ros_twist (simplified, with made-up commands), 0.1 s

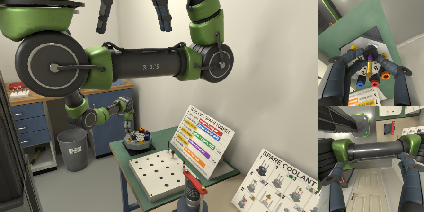R 259 -222 1615, 0 0 -100, 100 0 0, 126, tips 0 -75 146, 12 74 147, -12 74 147. L 475 547 916, 0 -1 -100, 56 83 -1, 15, tips 0 18 143, 12 -22 146, -12 -6 142. Base. Camera 85 -690 1639, 41 83 -39, 90 -44 0

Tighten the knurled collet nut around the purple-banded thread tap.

right_twist: {linear: {x: 0.000, y: 0.000, z: 0.000}, angular: {x: 0.00, y: 0.00, z: 0.00}}
right_gripper: {position: 0.126}
right_thumb: {thumb_x: 0.000, thumb_y: 0.000, thumb_z: 0.000}
right_index: {index_x: 0.000, index_y: 0.000, index_z: 0.000}
right_middle: {middle_x: 0.000, middle_y: 0.000, middle_z: 0.000}
left_twist: {linear: {x: 0.000, y: 0.000, z: 0.000}, angular: {x: 0.00, y: 0.00, z: -0.09}}
left_gripper: {position: 0.000}
left_thumb: {thumb_x: 0.000, thumb_y: -0.009, thumb_z: -0.010}
left_index: {index_x: 0.000, index_y: -0.014, index_z: 0.015}
left_middle: {middle_x: 0.000, middle_y: 0.010, middle_z: -0.006}
cmd_vel: {linear: {x: 0.000, y: 0.000}, angular: {z: 0.00}}
